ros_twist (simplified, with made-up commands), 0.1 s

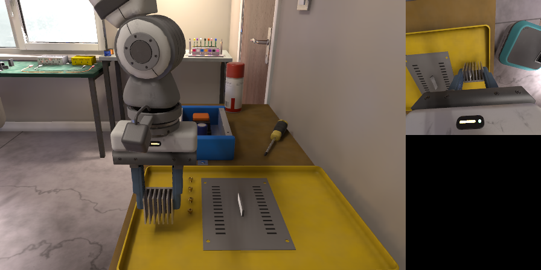R 580 97 63, -1 0 -100, -94 -34 1, 42. Camera 754 -218 332, -29 86 -41, 95 32 2

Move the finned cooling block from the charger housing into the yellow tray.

twist: {linear: {x: 0.001, y: -0.003, z: -0.048}, angular: {x: 0.00, y: 0.00, z: 0.00}}
gripper: {position: 0.033}
